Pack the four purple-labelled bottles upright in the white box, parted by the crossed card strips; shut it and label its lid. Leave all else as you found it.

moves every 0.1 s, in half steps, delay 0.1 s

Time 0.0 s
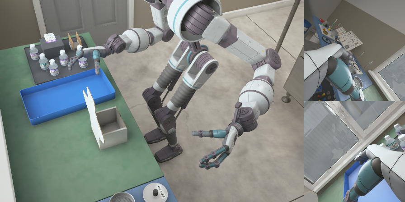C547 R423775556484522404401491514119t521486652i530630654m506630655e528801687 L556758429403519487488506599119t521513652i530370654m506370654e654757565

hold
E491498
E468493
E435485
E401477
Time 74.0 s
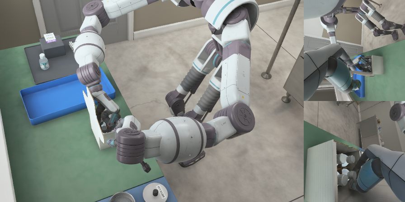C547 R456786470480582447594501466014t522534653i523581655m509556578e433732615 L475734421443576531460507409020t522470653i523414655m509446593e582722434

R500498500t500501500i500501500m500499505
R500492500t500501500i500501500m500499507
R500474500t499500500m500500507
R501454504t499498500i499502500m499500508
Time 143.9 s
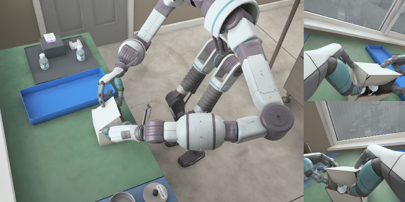C547 R462773496513569429409480464037t521519653i521597654m508554593e490799644 L469779465472567569591496541037t521482653i522404654m509446592e622725437

R497500495499502502500 Li498492500
R497496495499502504500i498499500
R499498497499502502500i498500500 Li497492500
Rt500500501i499502500 Li497492500
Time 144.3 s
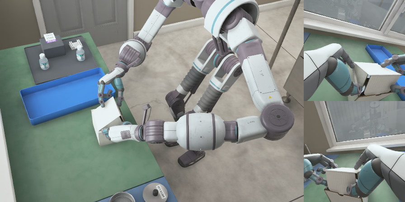C547 R462772496510569428409477466036t521518653i521595655m508554593e491799643 L469779465472567569591496541037t521482653i522403654m509446592e622725437

Ri500502499 Li497491500
hold
R499504497499500502500
R504510501497500510500 Li497491500
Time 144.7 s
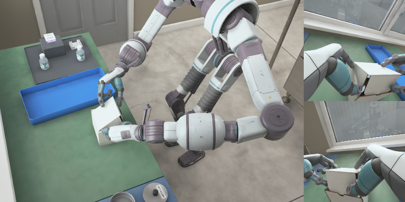C547 R462772496510569428409477466038t521518654i521597654m508554593e491799643 L469779465472567569591496541037t521482653i522403654m509446592e622725437

R511516505495500515500t500500499 Lt501501500i497490500
R515514507498500508500
R515508505502500494500
R513502504506500481500 Li497490500
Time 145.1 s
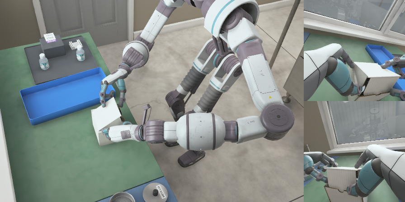C547 R465774497506568427410471466039t521518653i521600654m508554593e495801646 L469779465472567569591496541038t521482653i522402655m509446592e622725437

R511502504511498472500i500496500
R511504504512498468500e482492478
R513508504511500470500i501495500e486494479
R513516504508500480500e497498489 Lt498499500i499501499
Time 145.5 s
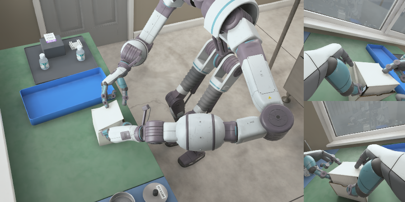C547 R468775498520570431407492465039t521518653i521599654m508554593e493800643 L469779465472567569591495541043t523483653i520394655m509446592e622725437

R510520503505500489500 Li499502499
R508522502i500496500 Li500504500
R508524502 Lt498498500i500505500
R506524500i499493500 Li500506500
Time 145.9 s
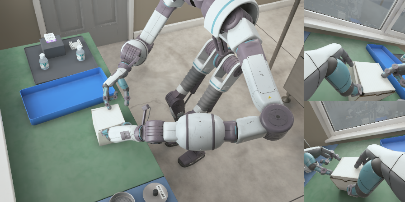C547 R470777499524570433406499465039t521518653i523601655m508554593e494800642 L469779465472567569591495541044t523485653i520395654m509446592e622725437

R506526500i498492500 Lt497496500i500507500
R505526497i497491500 Lt497496500
Ri497489500 Lt497495500i500506501
R503524497506498494500i497488499
